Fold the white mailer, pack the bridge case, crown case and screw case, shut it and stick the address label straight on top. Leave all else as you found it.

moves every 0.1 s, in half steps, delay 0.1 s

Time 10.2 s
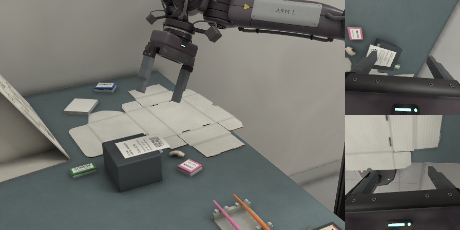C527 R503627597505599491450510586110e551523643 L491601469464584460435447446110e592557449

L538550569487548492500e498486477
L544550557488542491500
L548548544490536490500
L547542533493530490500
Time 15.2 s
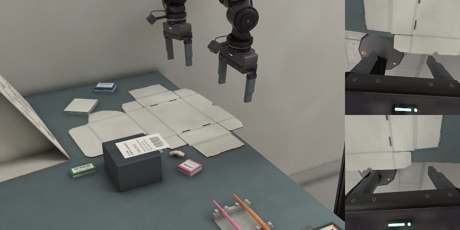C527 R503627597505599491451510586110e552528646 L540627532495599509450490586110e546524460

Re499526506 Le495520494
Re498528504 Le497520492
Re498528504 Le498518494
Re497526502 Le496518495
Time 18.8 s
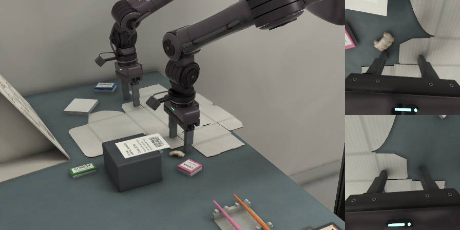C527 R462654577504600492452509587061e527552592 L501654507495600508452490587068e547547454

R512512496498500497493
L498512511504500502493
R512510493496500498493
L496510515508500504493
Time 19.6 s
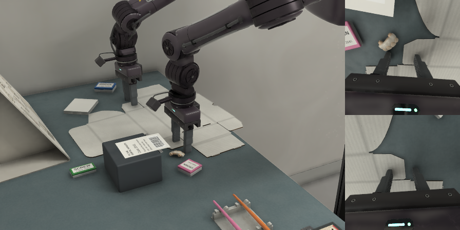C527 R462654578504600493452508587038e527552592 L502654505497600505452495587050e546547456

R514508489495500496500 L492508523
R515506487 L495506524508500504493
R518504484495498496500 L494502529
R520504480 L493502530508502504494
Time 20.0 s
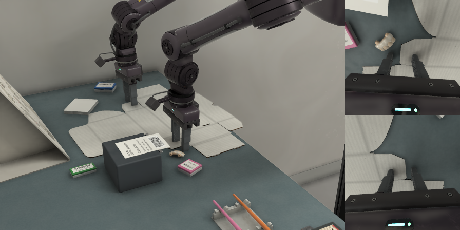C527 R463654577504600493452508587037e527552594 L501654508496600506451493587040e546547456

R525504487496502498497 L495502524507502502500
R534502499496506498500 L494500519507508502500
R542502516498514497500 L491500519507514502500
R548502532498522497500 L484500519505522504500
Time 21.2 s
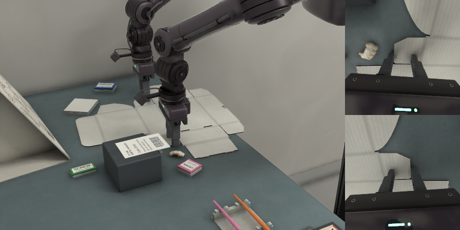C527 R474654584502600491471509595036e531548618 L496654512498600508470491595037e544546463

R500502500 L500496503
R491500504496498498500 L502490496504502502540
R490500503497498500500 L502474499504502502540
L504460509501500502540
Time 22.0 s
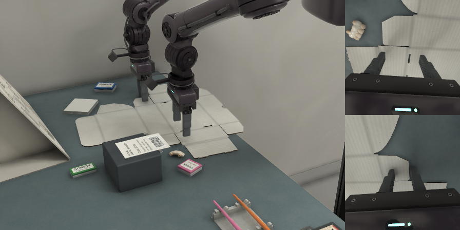C527 R472654584504599490470511595034e530549616 L506649527499600504470496595080e542544469

L543524555493500498500
R503502500501498502500 L523532528497500500500
R503504498503490500500 L510530507
R505504496504482499500 L503524500
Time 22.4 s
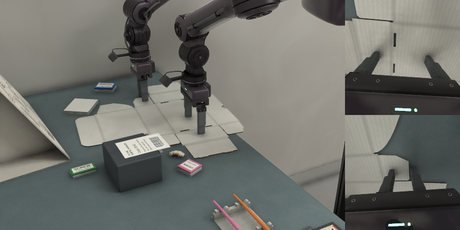C527 R472654584504600491467510594034e530548616 L512654535500600500470500595100e542548478

R507504490 L502520499
R507504482
R507504482499498498500 L502520499502500499500
R507502485
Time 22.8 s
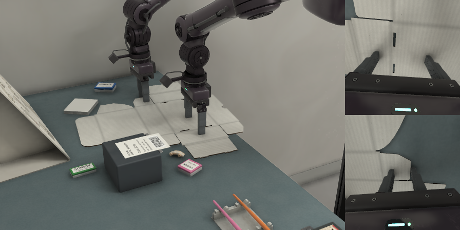C527 R473654584504600494463507592036e529548614 L512654535500600500470500595100e542548478

R507498485496498501500
R506496488495498504500
R506494488488498511500
R506492488481500521500
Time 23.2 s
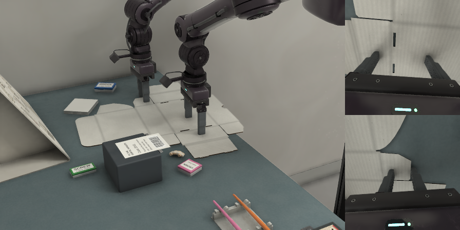C527 R472654583499600491462507592036e531548619 L512654535500600500470500595100e542548478

R506490488479506525500
R508490487481512524500
R507490485484520512500
R504488485485524496500
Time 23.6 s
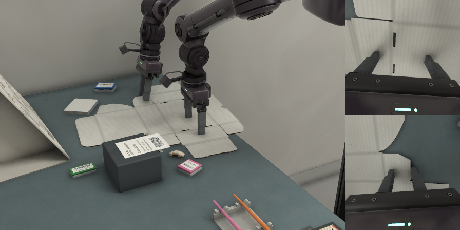C527 R472652583480596481469512594036e538548634 L512654535500600500469500595100e542548478

R507482482486514481500
R511474477487500470500
R515468469490488463500
R517466463490480463500
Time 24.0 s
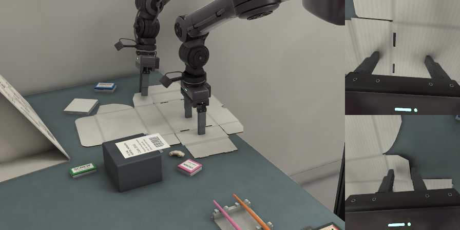C527 R472647581498597475476524594037e534547628 L512654535500600500469500595100e542548478

R520466456484484475500
R522470449478490487500
R520478450480496493500
R519486451484500495500
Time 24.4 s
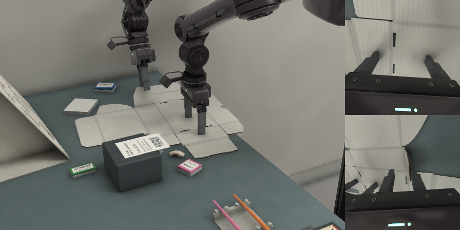C527 R476641572512592464472538588035e531546622 L512654535500600500469500595100e542548478

R521502447
R519516449
R517526453
R513532461
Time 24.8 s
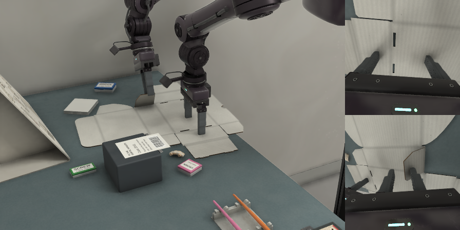C527 R479643561513591460472542586035e531549620 L512654535500600500469500595100e542548478

R510536470
R507532482
R506522491
R502506499
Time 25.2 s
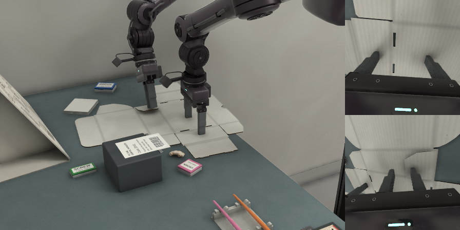C527 R481650557513591460472542586034e531552616 L512654535500600500469500595100e542548478

R499476508
R492448523
R483440547506500501500
R480452564512500503500
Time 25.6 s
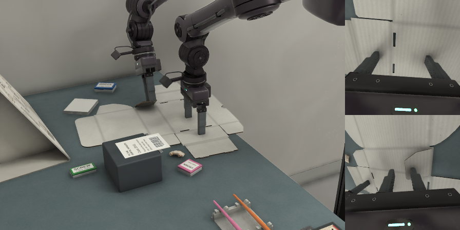C527 R479641562513591462472540587034e531547621 L512654535500600500469500595100e542548478

R481470576522500506500
R491484582529500509500
R527490577520500507500e522472553
R566496573510500503500
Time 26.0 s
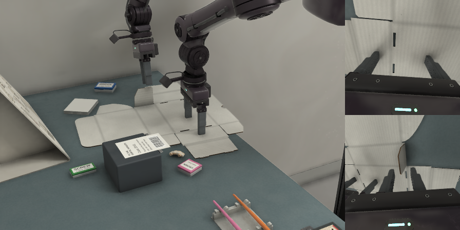C527 R479636579508597477471524592034e534541629 L512654535500600500469500595100e542548478

R587504565507500502500
R593512556507500502500
R596518549510498503500
R596522543511498502500
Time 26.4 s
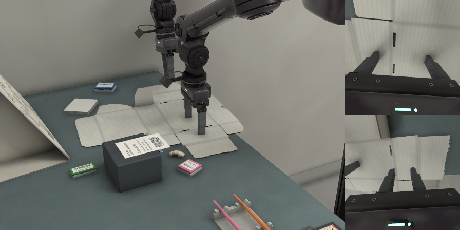C527 R499639592505598483470518594034e547539647 L512654535500600500469500595100e542548478

R587520537510500503500
R577518533508500501500
R555512524506500501500
R534508512506500501500
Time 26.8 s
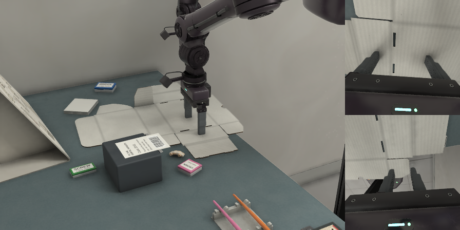C527 R516642599503599489470512595034e558539655 L512654535500600500469500595100e542548478

R516504505
hold
hold
hold
hold
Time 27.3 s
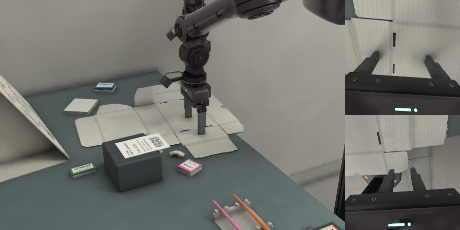C527 R518643600503599491469510595034e558539656 L512654535500600500469500595100e542548478

R499500498
R497502500
hold
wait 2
R495512496500494500500
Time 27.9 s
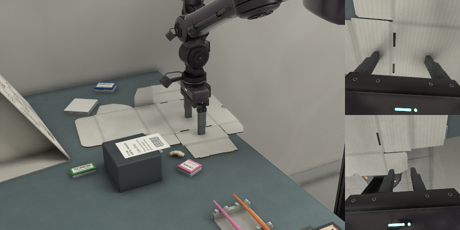C527 R518643600503599491469510595034e558540656 L512654535500600500469500595100e542548478

R490528497501488502500
R490546497501488502500
R494554495501490502500
R498538491503494500500
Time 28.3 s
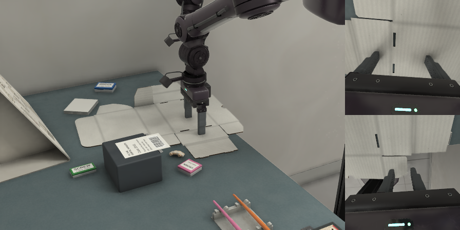C527 R516651600503600491462509592034e554543652 L512654535500600500469500595100e542548478

R502518489502498499500e480504483
R503506488
R505500484
R505498486
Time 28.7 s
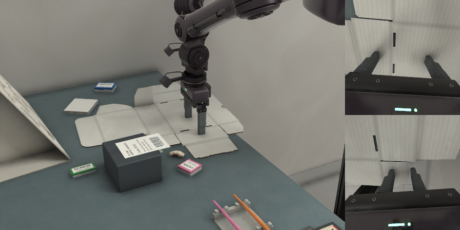C527 R516655598504600493461508592035e552544650 L512654535500600500469500595100e542548478

R505498486499498498500
R504494489497498500500
R503490490495498504500
R503492490490500513500
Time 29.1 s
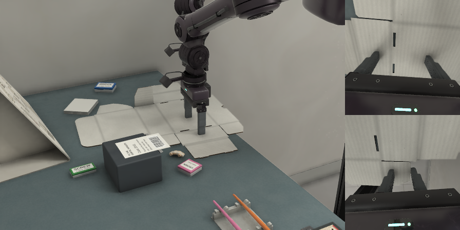C527 R516654598503600493461508592036e553543651 L512654535500600500470500595100e542548478

R502494489482502523500
R503494488480506527500
R503490488481510524500
R502490489482520513500
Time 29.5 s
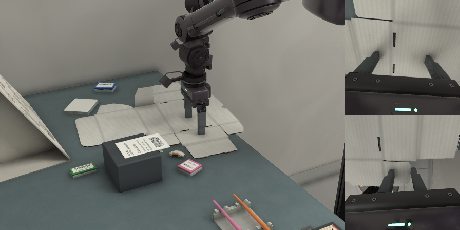C527 R516653597486598484463510592036e564542659 L512654535500600500470500595100e542548478

R500488487484524499500
R501482484487514482500
R500474487490500470500
R505470484494488465500
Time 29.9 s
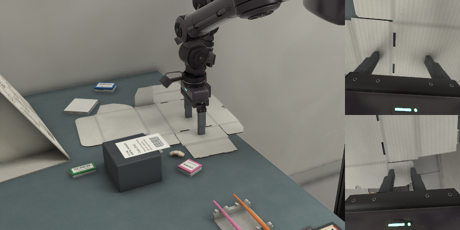C527 R516650595488596475475521595034e564541659 L512654535500600500470500595100e542548478

R509466478495482466500
R513466473488486477500
R512468466482492489500
R518476460482496493500
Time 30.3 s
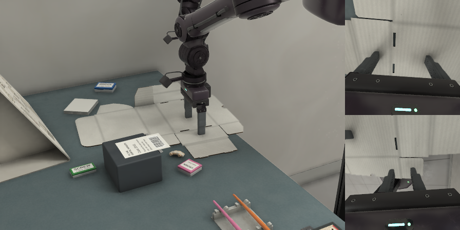C527 R518642590510594468471534590034e559540656 L512654535500600500470500595100e542548478

R519486451486498495500
R518502447492500496500
R516516448
R516528454
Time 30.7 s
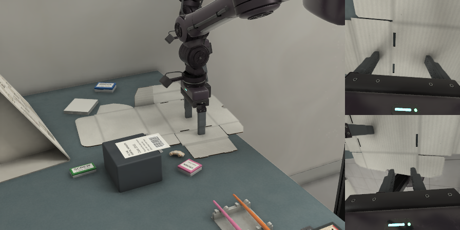C527 R522641579514591460472542586034e557543654 L512654535500600500470500595100e542548478

R513534463e477514479
R510536473
R506532481
R504522489
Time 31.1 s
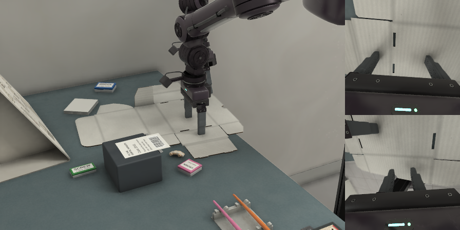C527 R524648572514591460472542586034e552546650 L512654535500600500470500595100e542548478

R500506497
R496474511
R491444524501500502500
R483440545505500504500
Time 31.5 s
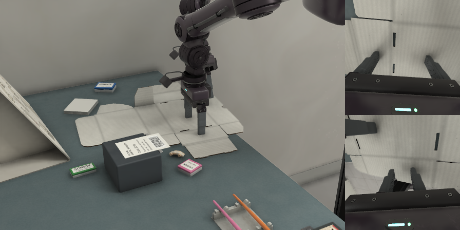C527 R524646573514591460472542586034e554544652 L512654535500600500470500595100e542548478

R478452561511500504500
R468470571522500506500
R458486571529500509500
R433494554522500506500
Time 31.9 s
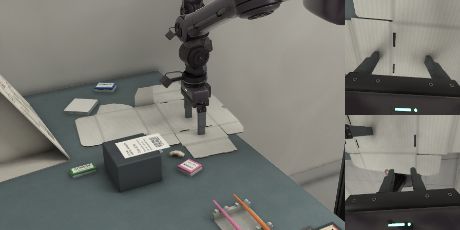C527 R518637587509595471470531590034e557539655 L512654535500600500470500595100e542548478

R414496541512498503521
R410502544511496504500e459492468
R419510555514496505500
R431514561515496507500
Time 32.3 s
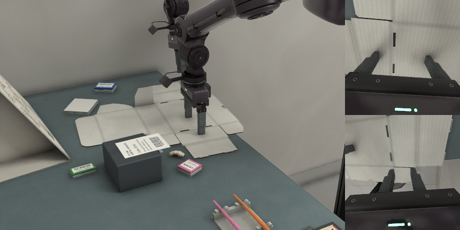C527 R501637598506598482467519593034e550538649 L512654535500600500470500595100e542548478

R447516559515494507500
R463514545511496504500
R477508527507498502500
R490504513
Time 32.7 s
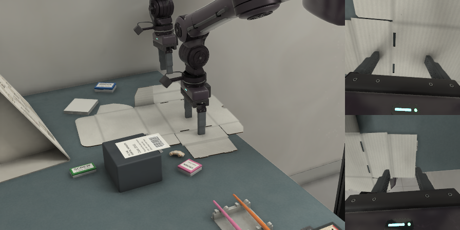C527 R490640609504599491464510593055e546538646 L512654535500600500470500595100e542548478

R497500502501500502500
hold
hold
hold
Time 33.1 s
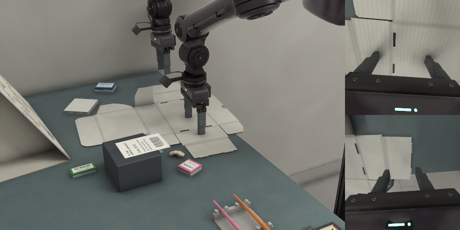C527 R489640610503600491464509593055e546538646 L512654535500600500470500595100e542548478

hold
R521506495493502498493
R545512487485502493500
R575518480473504490500
R594524473463506487500
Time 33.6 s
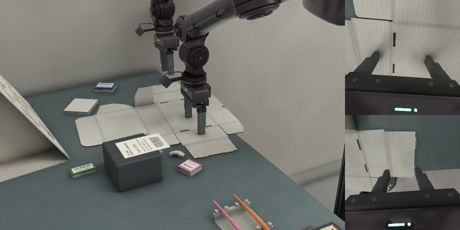C527 R496642608506598484465517592050e552540651 L512654535500600500470500595100e542548478

R593532471462506486493
R577540470464506485500
R549550472466504488494
R524554475473502490500
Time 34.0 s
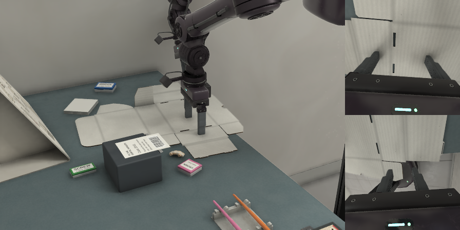C527 R514650602514589457473545585036e560544656 L512654535500600500470500595100e542548478

R513536471484500495500
R511512467
R507488480
R504474492503500500500e505482506
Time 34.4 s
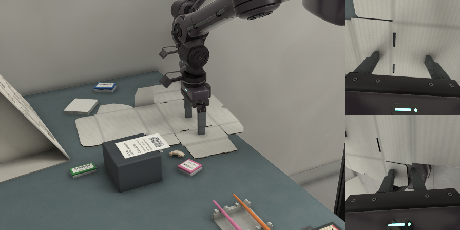C527 R517656596517584448474555580036e559547654 L512654535500600500470500595100e542548478

R502466493507500502500
R503462490511500504500
R505460484514500505500
R506462478515500504500
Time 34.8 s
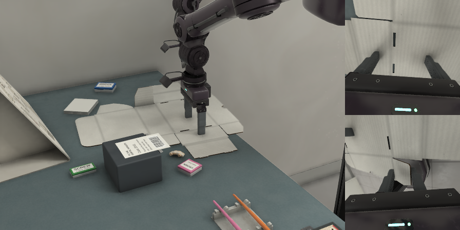C527 R518648595515587453473549583036e561543657 L512654535500600500470500595100e542548478

R509464471512500503500
R511468464510500503500
R515476457
R516488451499500498500
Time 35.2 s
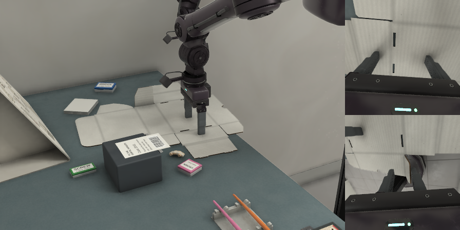C527 R520641588512591461472541587036e560541657 L512654535500600500470500595100e542548478

R518502447
R516516448
R516528454498500501500
R513534461
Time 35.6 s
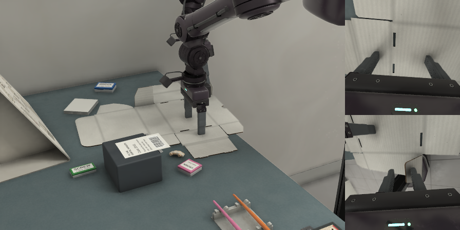C527 R523642577513591460472542586035e556544653 L512654535500600500470500595100e542548478

R511536472
R507534480
R503522490
R500506497
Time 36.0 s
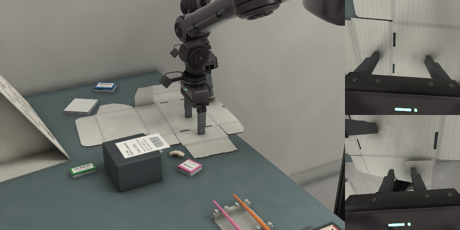C527 R525650571513591460472542586035e553548651 L512654535500600500470500595100e542548478

R499476508e502482506
R492448523
R483442545506500501500
R479452563512500503500
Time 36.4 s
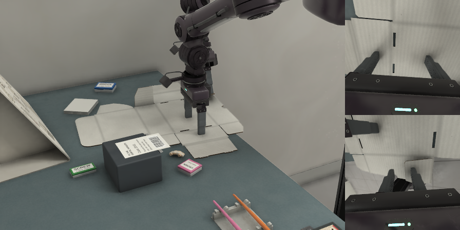C527 R524643575512591460472542587035e556542654 L512654535500600500470500595100e542548478

R468468571522500506500
R458484571529500509500
R434492556523498508500
R414496541512498503520
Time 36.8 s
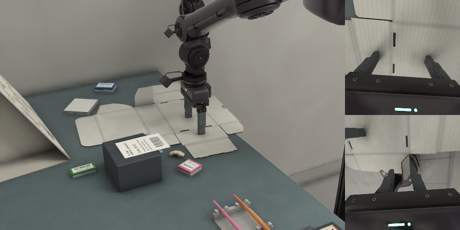C527 R516637590508597476471525592035e556539654 L512654535500600500470500595100e542548478

R409504545510496503500
R419510555512496506500
R434514561515496507500
R447516559515494507500
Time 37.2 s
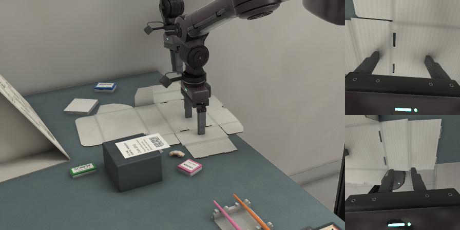C527 R497638602505599484467517593042e549539649 L512654535500600500470500595100e542548478

R463512545511496504500
R476508528508498504500e489494488
R488504511
hold
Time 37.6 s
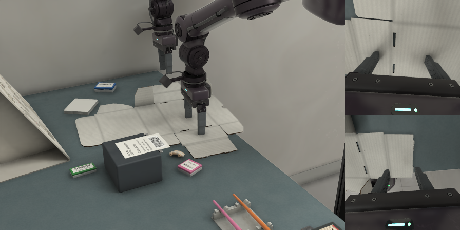C527 R490640611503600492464509593055e547538647 L512654535500600500470500595100e542548478

hold
hold
hold
R496518498500498500500
R493538498500496500500
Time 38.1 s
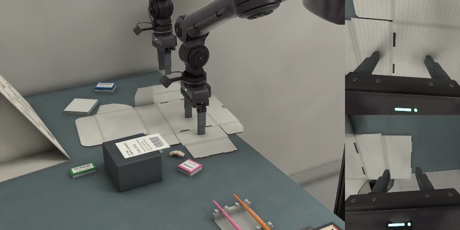C527 R490642611502600492464509593055e546539646 L512654535500600500470500595100e542548478

R492556496500496500500
R494562495500496500500
R501546492
R504520489500500497500
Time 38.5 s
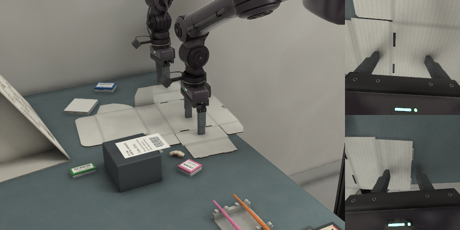C527 R489654610503600492461509592055e543544641 L512654535500600500470500595100e542548478

R505504486
R506504481
R506502481
R507502485
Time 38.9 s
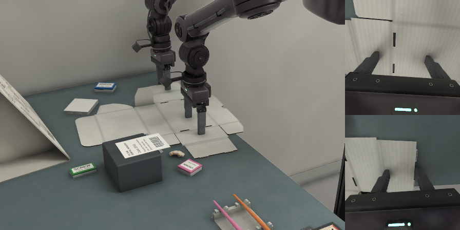C527 R489654608504600493462507592057e542545640 L512654535500600500470500595100e542548478

R504498489497498500500
R504494489495498504500
R504492489490500513500
R504490489482502523500
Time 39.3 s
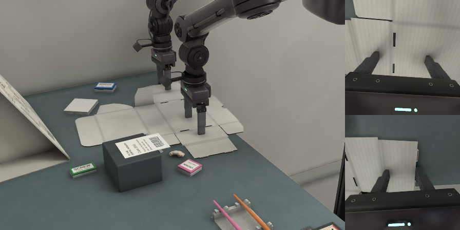C527 R489653608498600491462507592057e545544644 L512654535500600500470500595100e542548478

R504490489479504525500
R502490489481510524500
R499488486482520513500
R498484484484526499500
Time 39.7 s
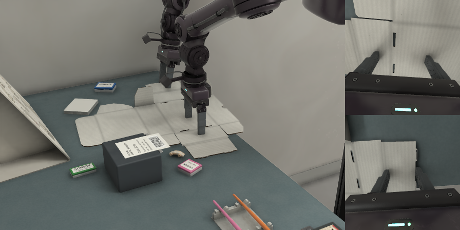C527 R489651608480596481469513594057e556544653 L512654535500600500470500595100e542548478

R501478482487514482500
R506470478489498468500
R510462470490486463500
R513458463491482464500
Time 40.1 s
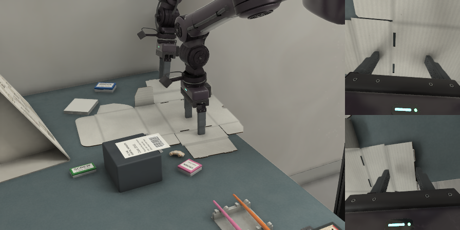C527 R489645606498597475475524594058e550542649 L512654535500600500470500595100e542548478

R517456455491484477500
R518456450487490490493
R518456450485496496500
R516454454485500496493
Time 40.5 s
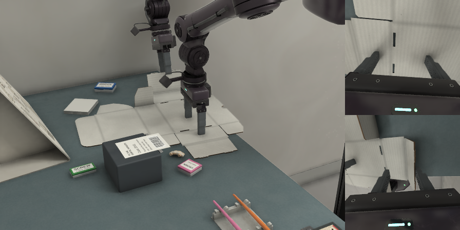C527 R492636597510594468471533590054e547540647 L512654535500600500470500595100e542548478

R517456453486500495500
R520462446489500496493e498488501
R522468436493500498500
R524474428494500499493
